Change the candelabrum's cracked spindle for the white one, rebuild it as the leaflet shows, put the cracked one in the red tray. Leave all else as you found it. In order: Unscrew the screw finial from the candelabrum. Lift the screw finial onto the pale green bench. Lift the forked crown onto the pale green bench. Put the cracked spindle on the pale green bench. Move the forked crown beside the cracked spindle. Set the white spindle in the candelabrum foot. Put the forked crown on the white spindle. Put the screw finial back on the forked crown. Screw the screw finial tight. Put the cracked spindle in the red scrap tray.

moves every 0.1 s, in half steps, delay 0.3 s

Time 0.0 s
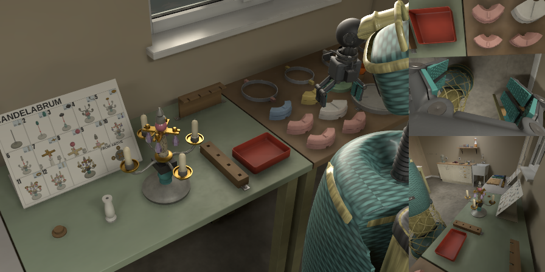C537 R604699558499600501597500525112e706596512

hold
B500500504
B500500515
R498500500 B500500529
R496500500 B500500543
R494500499 B500500555
B500500565
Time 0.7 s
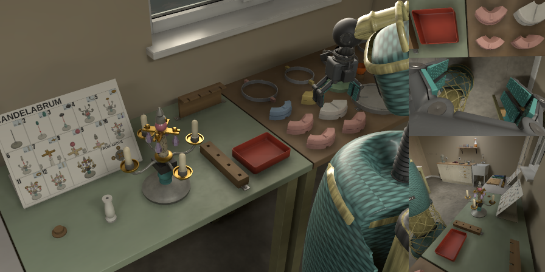C537 R599699558499600501596501528112e704596514

B500500571
B500500573
B500500574
B500500570
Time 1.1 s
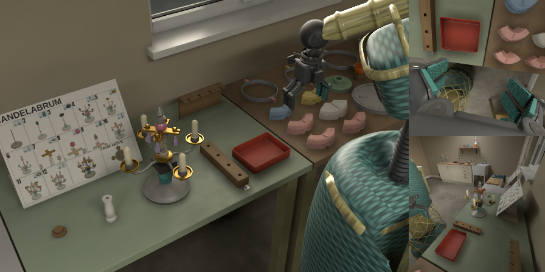C537 R568700555499600500589500546112e678596534

B500500563
B500500554
B500500542
B500500528
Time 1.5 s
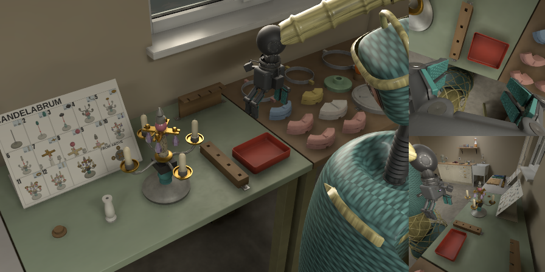C537 R541700546499600500578500562112e656596545

R502498500 B500500513
R504498502
hold
hold
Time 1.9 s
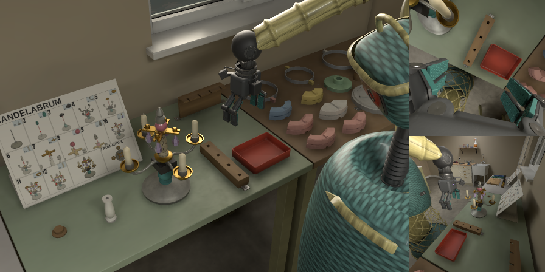C537 R526699539500600500571500570112e638596551

hold
R500500498
hold
hold
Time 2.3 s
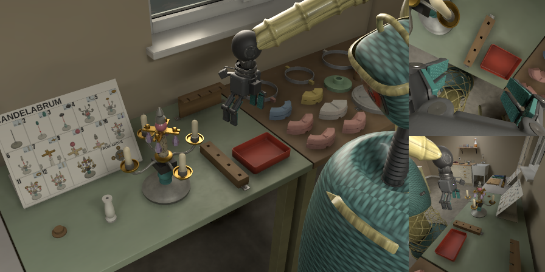C537 R526699539499600500571500570112e638596551

hold
R486488497500520498500
R469472493500540498500
R441452484500556498500e444454456
R420438480500566500500e427448445
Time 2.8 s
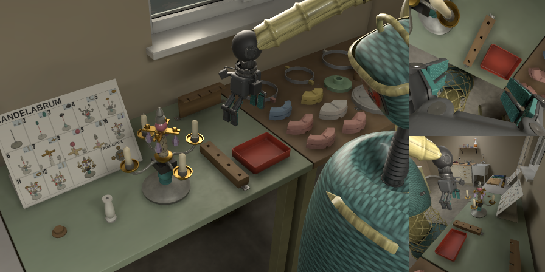C537 R527699539499600500571500570112e638596551

R402432478502570500500e410444433
R392434475502570500500e401450428
R386436473500570500500e397458424
R384442475500566502500e395468425
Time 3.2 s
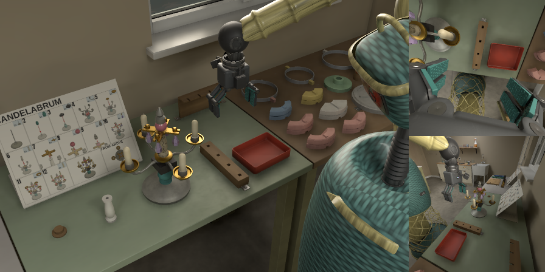C537 R515690537500600500593500538112e626587542

R384450475502550502500e396482437
R386460475502530502500e400498454
R400478476500514502500e415510469
R421494482e429516483
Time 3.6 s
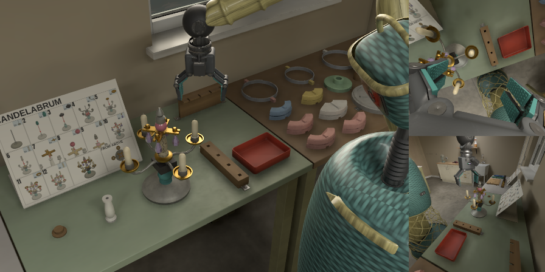C537 R491676531501600500599499487112e604578526

R453510491e454514495
R478522496e476510502
R494522499e489506505
R500516500e496504504
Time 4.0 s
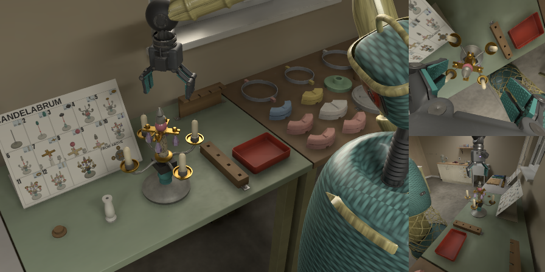C537 R468671526501600500596499473112e582579518

R500510500e498502502
R500506498e498502502
hold
R502502500
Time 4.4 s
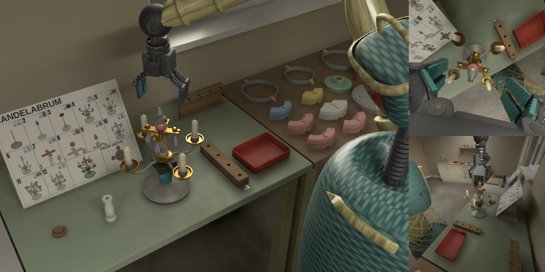C537 R467675526500600500596500473112e581580519

hold
hold
R489502491500500498460
R482510482500500498460
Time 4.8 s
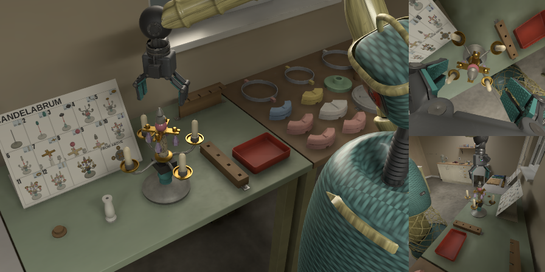C537 R467676525500600500596500473112e581580519

R483530484500500500460
R493546491500500500466
R500548500e485514511
R500542500e489512513
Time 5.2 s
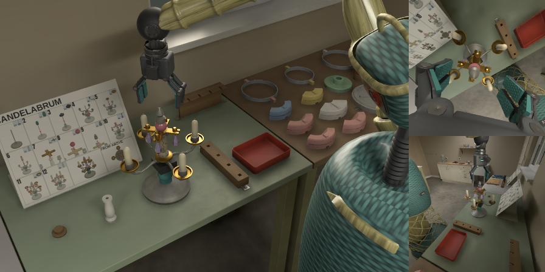C537 R465677524501600500596499473089e578581518

R498530500e493508507
R500518498
R500510498
R500504500
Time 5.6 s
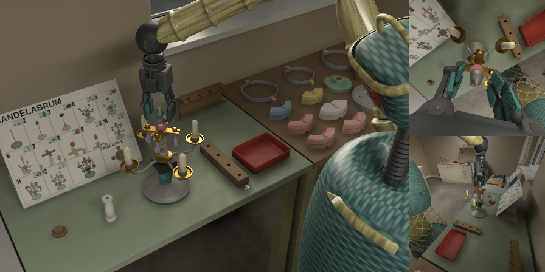C537 R464686523501600500596499473056e575583519

R500502500
R500500500500500500467
hold
hold
